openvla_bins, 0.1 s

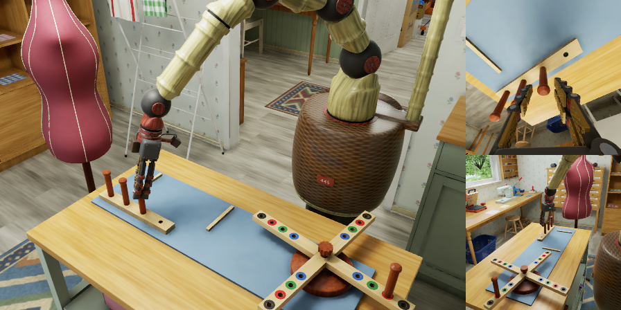R -282 100 1243, -26 87 42, 37 49 -79, 46. Camera 875, 0 -84 -54

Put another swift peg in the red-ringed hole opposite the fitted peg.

128 128 128 128 128 128 28
